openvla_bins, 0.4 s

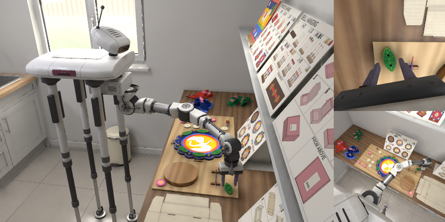R 315 368 1439, 2 90 43, -100 4 -4, 52. Base. Camera 1005, -2 -90 -43

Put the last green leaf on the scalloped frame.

128 143 135 128 129 128 120 128 128 128
